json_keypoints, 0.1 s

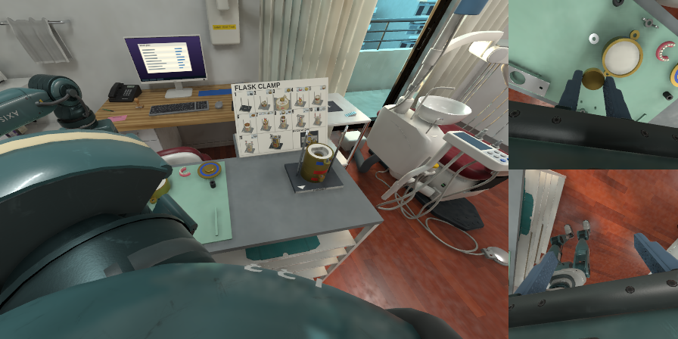R 373 -303 476, 0 0 -100, 0 -100 0, 110. L 99 633 175, 0 1 -100, 93 -35 0, 31. Base. Head 42 45. Camera 90 54 540, 53 47 -71, 67 -74 0
{"right": {"points": [372.9, -303.3, 595.8, 373.1, -238.3, 475.8, 372.9, -368.3, 475.8]}, "left": {"points": [99.0, 631.4, 295.1, 122.8, 623.6, 175.0, 75.0, 641.7, 175.3]}, "base": [0.0, 0.0, 0.000], "head": [0.735, 0.785]}

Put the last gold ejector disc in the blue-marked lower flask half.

{"right": {"points": [372.8, -303.1, 595.6, 372.9, -238.1, 475.6, 372.8, -368.1, 475.7]}, "left": {"points": [148.6, 592.9, 307.1, 171.1, 584.2, 187.2, 127.4, 602.6, 187.1]}}
